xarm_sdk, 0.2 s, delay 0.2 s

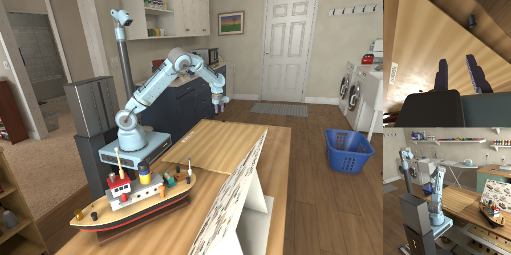R 422 421 944, -2 4 -100, 71 71 1, 31. Base. Camera 840 -836 1390, -40 83 -39, 91 41 -6
arm.set_servo_cartesian([421.7, 421.0, 943.5, 179.5, -2.5, 134.9])
arm.set_gripper_position(370)
base.move(0.0, 0.0, 0.0)

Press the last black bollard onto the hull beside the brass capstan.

arm.set_servo_cartesian([427.3, 479.6, 898.7, 179.4, -0.5, 143.4])
base.move(0.0, -0.1, 0.0)
